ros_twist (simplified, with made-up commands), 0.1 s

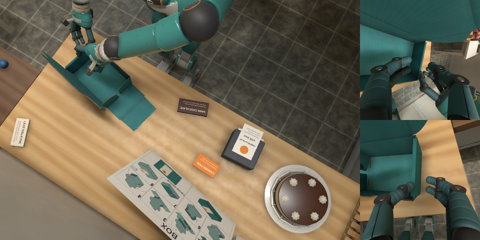R 419 -153 80, 51 11 -85, -8 -98 -17, 23, tips 0 -21 145, 12 20 146, -12 19 146. L 477 -67 145, 22 -63 -75, 3 -76 65, 33, tips 0 25 145, 12 -25 146, -12 -26 146. Base. Camera 636 465 1105, -17 -13 -98, -57 82 -1

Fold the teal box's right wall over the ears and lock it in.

right_twist: {linear: {x: 0.000, y: 0.000, z: 0.000}, angular: {x: 0.00, y: 0.00, z: 0.00}}
right_gripper: {position: 0.029}
right_thumb: {thumb_x: 0.000, thumb_y: 0.000, thumb_z: 0.000}
right_index: {index_x: 0.000, index_y: 0.000, index_z: 0.000}
right_middle: {middle_x: 0.000, middle_y: 0.000, middle_z: 0.000}
left_twist: {linear: {x: 0.015, y: 0.231, z: -0.020}, angular: {x: 0.15, y: -0.21, z: -0.07}}
left_gripper: {position: 0.039}
left_thumb: {thumb_x: 0.000, thumb_y: 0.000, thumb_z: 0.000}
left_index: {index_x: 0.000, index_y: 0.000, index_z: 0.000}
left_middle: {middle_x: 0.000, middle_y: 0.000, middle_z: 0.000}
cmd_vel: {linear: {x: 0.000, y: 0.000}, angular: {z: 0.00}}
